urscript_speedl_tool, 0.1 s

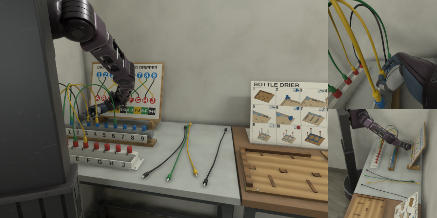R -375 322 978, -30 54 -79, -95 -6 32, 1, tips 14 29 90, 15 49 92, 6 38 53, -9 36 47, -18 35 42. Base. Camera 420, 0 27 96, 100 1 0

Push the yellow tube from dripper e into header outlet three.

speedl(in_tool([-0.011, 0.000, 0.010, 0.00, 0.00, 0.00]), a=5)
rq_move(255)
set_thumb([0.000, 0.000, 0.000])
set_index([0.000, 0.000, 0.000])
set_middle([0.000, 0.000, 0.000])
set_ring([0.000, 0.000, 0.000])
set_little([0.000, 0.000, 0.000])
set_base([0.000, 0.000, 0.00])
